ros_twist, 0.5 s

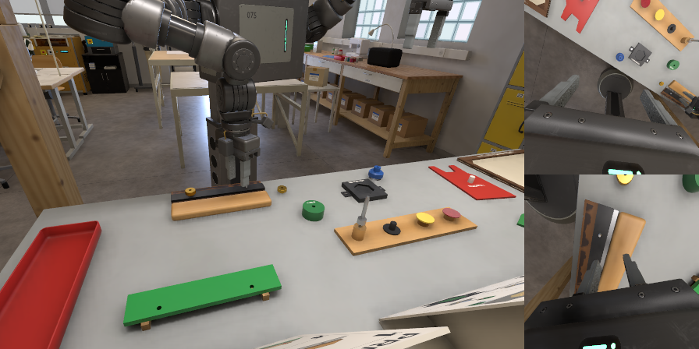R 419 -290 74, 1 0 -100, 98 18 1, 41. L 546 185 385, 0 0 -100, 0 -100 0, 110. Camera 930 -590 414, -70 52 -49, 58 81 3

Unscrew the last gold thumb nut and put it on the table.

right_twist: {linear: {x: -0.091, y: -0.145, z: 0.000}, angular: {x: 0.00, y: 0.00, z: -2.09}}
right_gripper: {position: 0.041}
left_twist: {linear: {x: 0.000, y: 0.000, z: 0.000}, angular: {x: 0.00, y: 0.00, z: 0.00}}
left_gripper: {position: 0.110}
